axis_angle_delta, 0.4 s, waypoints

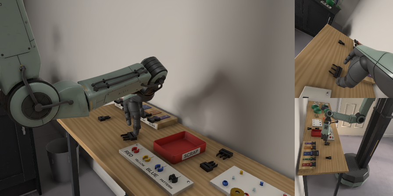R 501 114 49, 0 0 -100, 32 95 0, 38, tips 20 17 149, 19 96 150, 8 53 90, -13 48 80. Camera 9 -523 437, 63 71 -33, 76 -65 3

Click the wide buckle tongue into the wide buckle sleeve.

position: -0.1 0.1 -3.2; gripper: 3.8; thumb: 0.0 0.0 0.0; index: 0.0 0.0 0.0; middle: 0.0 0.0 0.0; ring: 0.0 0.0 0.0
